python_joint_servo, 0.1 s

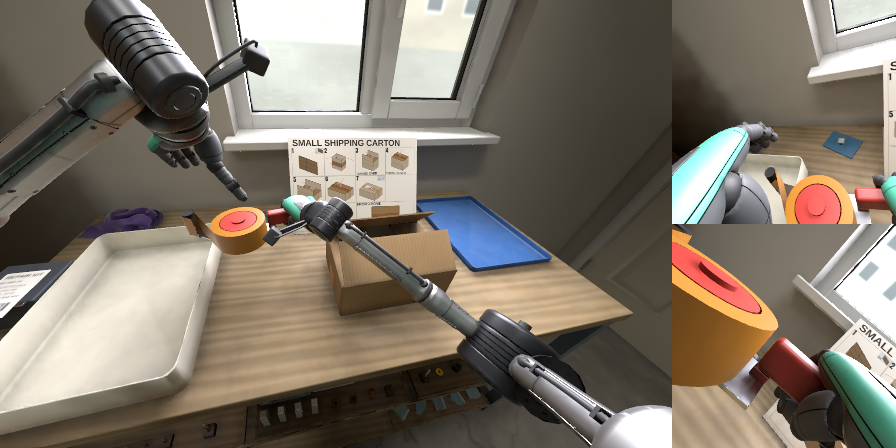R joints 54 21 -44 97 15 -58 31, 655 -14 106, 41 13 -90, 85 32 43, 0, tips 23 66 106, 22 69 126, 5 29 83, -9 27 72, -17 26 78. L joints 90 29 -54 109 36 -114 90, 569 97 293, 28 -15 -95, -81 -57 -14, 96, tips 15 25 115, 21 -118 116, 4 -120 117, -12 -120 113, -27 -111 97. Torso joints 188. Base. Head -12 26. Camera 177 -19 468, 78 -19 -60, -21 -98 4
right.servo_j([0.938, 0.362, -0.769, 1.701, 0.258, -1.011, 0.537])
right.gripper.move(0.000)
right.move_thumb(0.023, 0.066, 0.106)
right.move_index(0.022, 0.069, 0.126)
right.move_middle(0.005, 0.029, 0.083)
right.move_ring(-0.009, 0.027, 0.072)
right.move_little(-0.017, 0.026, 0.078)
left.servo_j([1.571, 0.511, -0.944, 1.906, 0.635, -1.986, 1.572])
left.gripper.move(0.096)
left.move_thumb(0.015, 0.025, 0.115)
left.move_index(0.021, -0.118, 0.116)
left.move_middle(0.004, -0.120, 0.117)
left.move_ring(-0.012, -0.120, 0.113)
left.move_little(-0.027, -0.111, 0.097)
torso.move(0.188)
base.move(0.000, 0.000, 0.000)
head.move(-0.211, 0.449)

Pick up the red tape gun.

right.servo_j([0.941, 0.391, -0.744, 1.722, 0.264, -0.991, 0.531])
right.move_thumb(0.025, 0.078, 0.096)
right.move_index(0.021, 0.060, 0.125)
right.move_middle(0.006, 0.029, 0.078)
right.move_ring(-0.009, 0.028, 0.069)
right.move_little(-0.012, 0.025, 0.074)
left.servo_j([1.573, 0.505, -0.944, 1.909, 0.634, -1.992, 1.576])
left.move_thumb(0.015, 0.024, 0.116)
left.move_index(0.021, -0.115, 0.118)
left.move_middle(0.004, -0.117, 0.119)
left.move_ring(-0.012, -0.117, 0.115)
left.move_little(-0.028, -0.105, 0.101)
